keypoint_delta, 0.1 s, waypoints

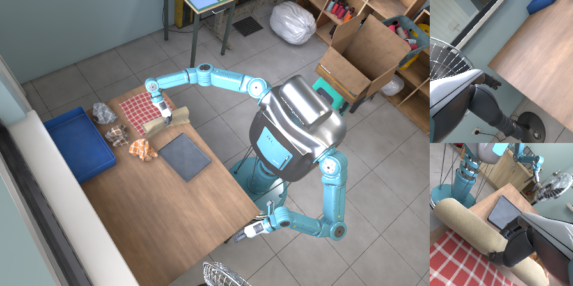R -80 1434 926, 0 100 0, 61 0 -80, 27, tips 14 20 125, 20 61 126, 4 62 125. L 338 1400 307, -7 100 -3, 91 7 40, 96, tips 15 12 123, 21 -106 124, 5 -106 126. Base. Camera 1505, 12 87 48, 99 -13 0

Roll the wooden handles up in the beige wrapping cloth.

R501511499508501490491501512t503529492i500481493m501491496 L500500500500500500500501500t501500500i500500500m500500500 B500500500
